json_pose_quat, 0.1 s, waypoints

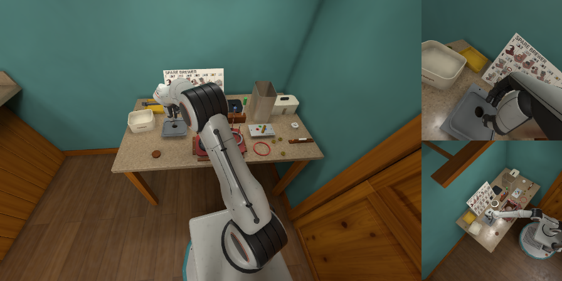R 800 192 105, -2 -1 -100, 98 -17 -2, 30, tips 21 40 177, 34 92 178, 9 92 178, -14 57 94, -30 55 85. Base. Camera 17 139 785, 62 -15 -77, -24 -97 0
{"arm": {"position": [0.800, 0.192, 0.105], "rotation": [0.004, -0.765, -0.643, 0.012], "gripper": 0.030, "thumb": [0.021, 0.040, 0.177], "index": [0.034, 0.092, 0.178], "middle": [0.009, 0.092, 0.178], "ring": [-0.014, 0.057, 0.094], "little": [-0.030, 0.055, 0.085]}, "base": [0.000, 0.000, 0.000]}

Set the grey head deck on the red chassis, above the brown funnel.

{"arm": {"position": [0.809, 0.195, 0.085], "rotation": [0.003, -0.763, -0.646, 0.006], "thumb": [0.022, 0.041, 0.176], "index": [0.034, 0.092, 0.177], "ring": [-0.014, 0.057, 0.093], "little": [-0.031, 0.056, 0.084]}}
